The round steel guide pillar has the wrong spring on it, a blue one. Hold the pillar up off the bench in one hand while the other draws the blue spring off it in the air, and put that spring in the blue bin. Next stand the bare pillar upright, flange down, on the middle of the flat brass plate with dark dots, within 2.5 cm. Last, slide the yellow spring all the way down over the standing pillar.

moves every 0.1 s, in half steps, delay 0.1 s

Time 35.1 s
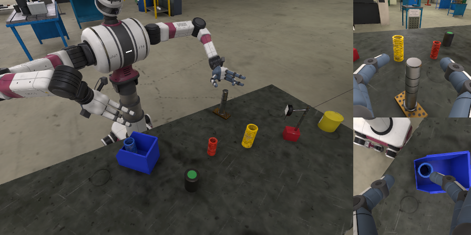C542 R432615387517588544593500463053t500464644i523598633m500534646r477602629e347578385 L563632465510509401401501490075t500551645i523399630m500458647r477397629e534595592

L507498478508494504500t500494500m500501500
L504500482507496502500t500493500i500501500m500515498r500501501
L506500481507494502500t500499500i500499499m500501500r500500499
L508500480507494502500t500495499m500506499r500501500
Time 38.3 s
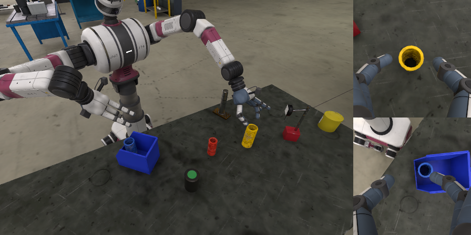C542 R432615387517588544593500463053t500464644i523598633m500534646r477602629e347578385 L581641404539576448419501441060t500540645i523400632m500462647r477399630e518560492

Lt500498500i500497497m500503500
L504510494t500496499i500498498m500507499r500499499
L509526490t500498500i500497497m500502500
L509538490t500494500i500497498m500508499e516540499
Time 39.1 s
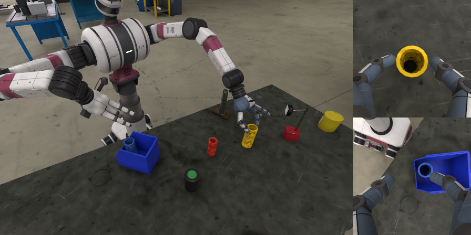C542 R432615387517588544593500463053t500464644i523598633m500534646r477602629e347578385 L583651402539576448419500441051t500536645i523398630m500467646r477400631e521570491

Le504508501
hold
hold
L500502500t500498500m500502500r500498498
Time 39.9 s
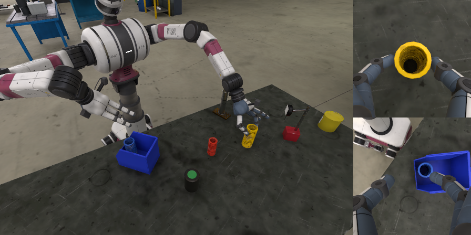C542 R432615387517588544593500463053t500464644i523598633m500534646r477602629e347578385 L583655402539576448419500441048t500534645i523397629m500468646r477400632e522573491

Lt500489498i500503502m500518496r500499499
Lt500477493i500506505m500535487r500501501
L500498500t500468488i500506505m500546477r500505504
L500486500i500506505m500544478r500506505
L499468503t500467487i500506505m500545477r500507505e507480514
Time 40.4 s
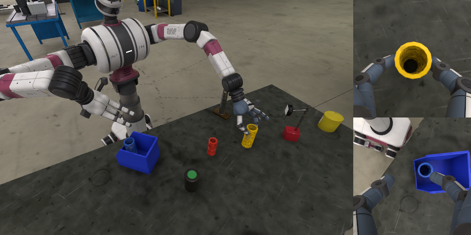C542 R432615387517588544593500463053t500464644i523598633m500534646r477602629e347578385 L583655402539576448419500441043t500532645i523402633m500471646r477402634e522573491

L496440514i500507505r500506504e510454528
L490422531500502500500i500507504e504426537
L480422551i500507504m500546477r500505503
L474430566500502500500t500468488i500507504r500506503
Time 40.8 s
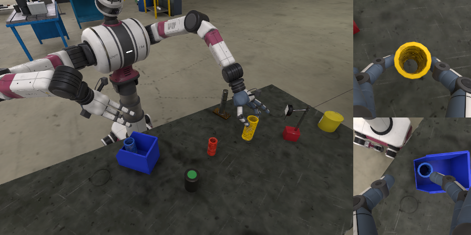C542 R432615387517588544593500463053t500464644i523598633m500534646r477602629e347578385 L582642406538576447419500441042t500531644i523411639m500471646r477410639e523563496

L474434572500504500500i500507504r500506503
L475434574i500507504r500505503
L473436575501504502500i500507504r500506503
L473436577
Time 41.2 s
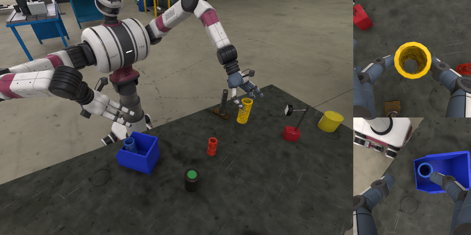C542 R432615387517588544593500463053t500464644i523598633m500534646r477602629e347578385 L576628422538575446418500443042t500531644i523418643m500471646r477417643e520543509

L473434575501502502500
L473434575502504499500e479442579
L473436575502504499500e478450584
L473436575501504502500e481458591
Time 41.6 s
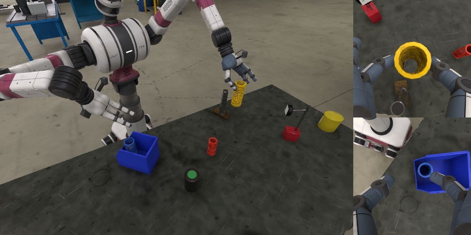C542 R432615387517588544593500463053t500464644i523598633m500534646r477602629e347578385 L570615438536576445416501445042t500531644i523422645m500471646r477421645e516529525

L473436577e481468598
L473442575500502500500
L477474567502504499500
L479508556
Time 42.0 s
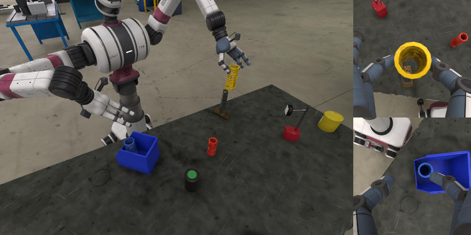C542 R432615387517588544593500463053t500464644i523598633m500534646r477602629e347578385 L564603454535575444415500447042t500531644i523422645m500471646r477421645e510521545

L490530533
L498532511
L499520503
hold
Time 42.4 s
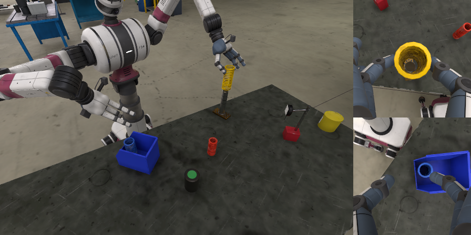C542 R432615387517588544593500463053t500464644i523598633m500534646r477602629e347578385 L562609460534576445415500448042t500531644i523422645m500471646r477421645e509520550

hold
hold
hold
hold
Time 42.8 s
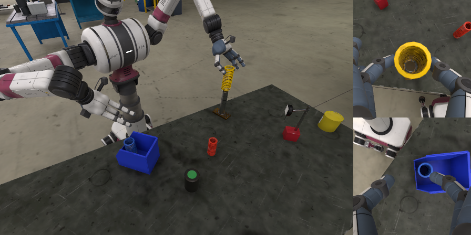C542 R432615387517588544593500463053t500464644i523598633m500534646r477602629e347578385 L562609460534576445415500448042t500531644i523422645m500471646r477421645e509520549

L499496498
hold
hold
hold
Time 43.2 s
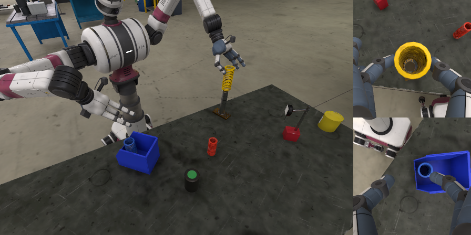C542 R432615387517588544593500463053t500464644i523598633m500534646r477602629e347578385 L562609460534576445415500448042t500531644i523422645m500471646r477421645e509520549

L498504501
L497510503
L497514503
L498516501
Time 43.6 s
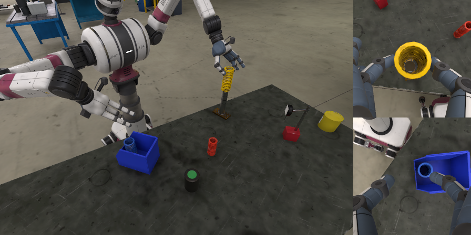C542 R432615387517588544593500463053t500464644i523598633m500534646r477602629e347578385 L562610460534576445415501448042t500531644i523422645m500471646r477421645e509520548

L498518501
L498524501
L500536500
L500550500
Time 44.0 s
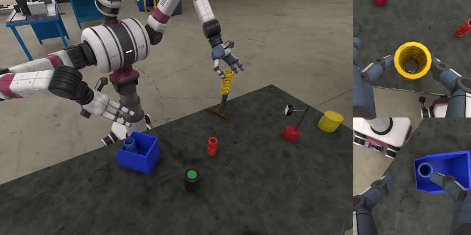C542 R432615387517588544593500463053t500464644i523598633m500534646r477602629e347578385 L562616460534576445415501448042t500531644i523422645m500471646r477421645e509520544

L498562501
L498570501e499516424
L498572501e506524424
L499572503
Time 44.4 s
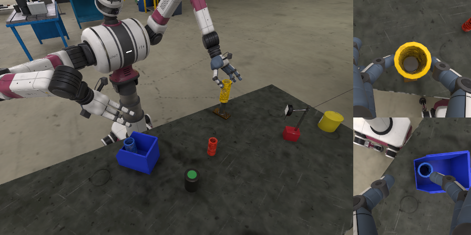C542 R432615387517588544593500463053t500464644i523598633m500534646r477602629e347578385 L562630460534576445415500448042t500531644i523422645m500471646r477421645e509522531

L499570503
L498564501
L500548500
L501534502
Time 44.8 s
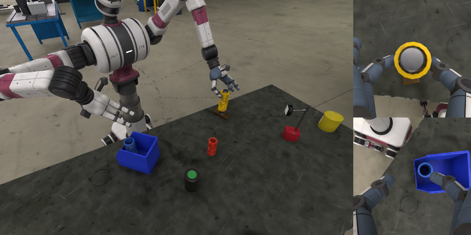C542 R432615386517588544593500463053t500464644i523598633m500534646r477602629e347578385 L562645460534576445415500448042t500531644i523422645m500471646r477421645e511529515

L499522503
L498516501
hold
L498500501
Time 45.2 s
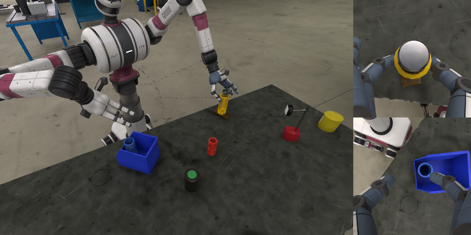C542 R432615387517588544593500463053t500464644i523598633m500534646r477602629e347578385 L562650460534576445415500448042t500531644i523422645m500471646r477421645e512534510

hold
L500500500
L500502500t500476492m500537484r500501500
L500504500t500491498m500514497
Lt500501500m500499500r500499500
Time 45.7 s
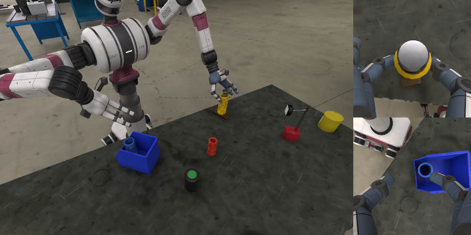C542 R432615387517588544593500463053t500464644i523598633m500534646r477602629e347578385 L562650460534576445415501448042t500531644i523422645m500471646r477421645e512534510

Lt500502500m500498500r500499500
Lt500503500m500497500
L500504500t500504500m500497500
L500500500t500511500i500488493m500490500r500489494e505500509
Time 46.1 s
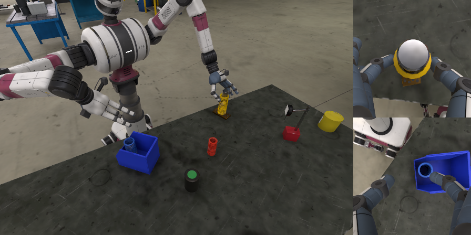C542 R432615387517588544593500463053t500464644i523598633m500534646r477602629e347578385 L562650460534576445415501448048t500533644i523422645m500468647r477421645e512534509

L500484500t500509500i500483490m500491500r500484490
L500466500i500482489m500494500r500483489
L499442503i500487491r500487491
L496424508i500491493r500491493
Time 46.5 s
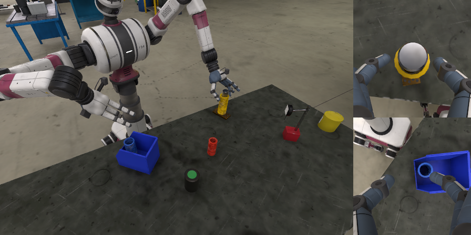C542 R432615387517588544593500463053t500464644i523598633m500534646r477602629e347578385 L562647460534576445415501448064t500542644i523408637m500459647r477408637e512532513

L488416521i500494495r500494495
L479416532i500496496
L473426543r500496497
L471440546
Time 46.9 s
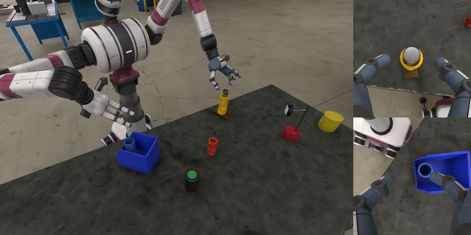C542 R432615387517588544593500463053t500464644i523598633m500534646r477602629e347578385 L559630464535576445415501447066t500543644i523399631m500459647r477400632e506521529

L477458538
L484474527r500499499
L492488513i500499500
L499496503
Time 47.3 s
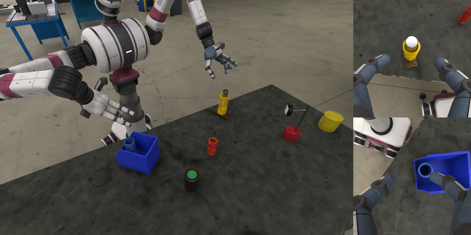C542 R432615387517588544593500463053t500464644i523598633m500534646r477602629e347578385 L554620472535576445415501448066t500543644i523398629m500459647r477397629e500515544

hold
hold
hold
hold
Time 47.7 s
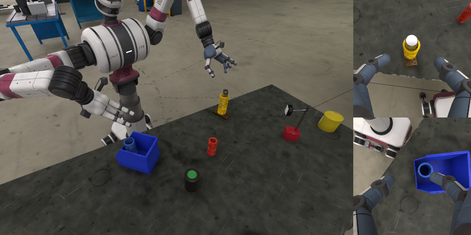C542 R432615387517588544593500463053t500464644i523598633m500534646r477602629e347578385 L554619473534576445415501448066t500543644i523397629m500459647r477397629e500515545

hold
hold
hold
hold
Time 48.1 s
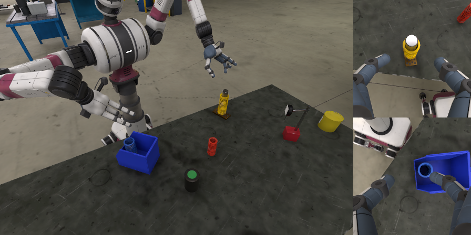C542 R432615387517588544593500463053t500464644i523598633m500534646r477602629e347578385 L554619473534576445415501448066t500543644i523397629m500459647r477397629e501515545

hold
hold
hold
hold
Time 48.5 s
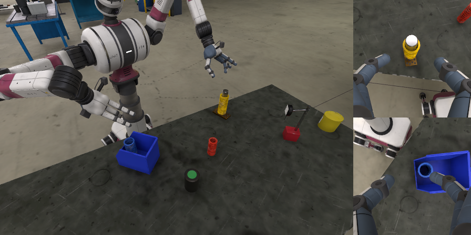C542 R432615387517588544593500463053t500464644i523598633m500534646r477602629e347578385 L554619473534576445415500448066t500543644i523397629m500459647r477397629e501515545

done
